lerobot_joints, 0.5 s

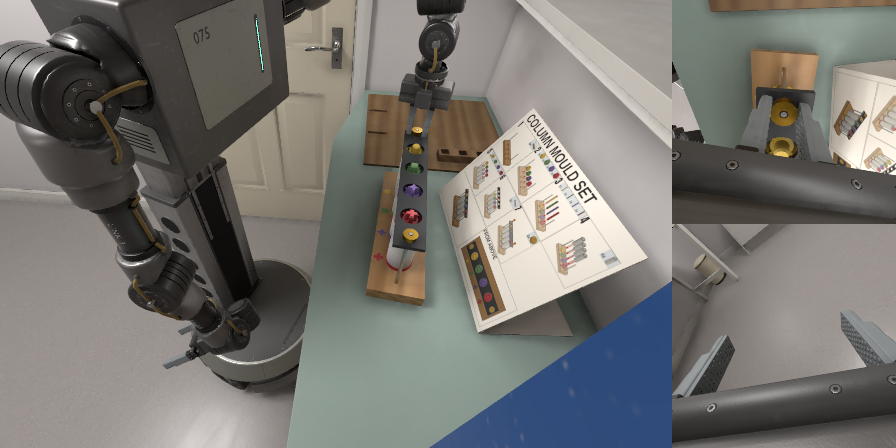R joints -2 6 -21 34 -69 -107 81, 16 -327 587, -71 -60 -37, -47 79 -39, 110. L joints 117 37 -119 126 -68 10 89, 437 261 1053, 0 0 -100, 100 7 0, 25. Torso joints 803. Base. Camera 541 -473 1487, -26 62 -74, 91 42 2
{"right_j1.pos": -1.9, "right_j2.pos": 5.9, "right_j3.pos": -21.2, "right_j4.pos": 33.9, "right_j5.pos": -68.8, "right_j6.pos": -106.6, "right_j7.pos": 80.8, "right_grip.pos": 100, "left_j1.pos": 117.0, "left_j2.pos": 37.4, "left_j3.pos": -119.4, "left_j4.pos": 126.0, "left_j5.pos": -68.0, "left_j6.pos": 10.2, "left_j7.pos": 89.1, "left_grip.pos": 23, "t1.pos": 802.6, "forward.pos": 0.0, "left.pos": 0.0, "turn_left.pos": 0.0}

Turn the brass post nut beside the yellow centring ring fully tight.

{"right_j1.pos": -2.0, "right_j2.pos": 5.9, "right_j3.pos": -20.8, "right_j4.pos": 34.1, "right_j5.pos": -69.2, "right_j6.pos": -107.0, "right_j7.pos": 81.0, "right_grip.pos": 100, "left_j1.pos": 117.3, "left_j2.pos": 37.1, "left_j3.pos": -119.7, "left_j4.pos": 126.1, "left_j5.pos": -67.7, "left_j6.pos": 10.3, "left_j7.pos": 64.8, "left_grip.pos": 15, "t1.pos": 801.9, "forward.pos": -0.2, "left.pos": 0.0, "turn_left.pos": 0.0}
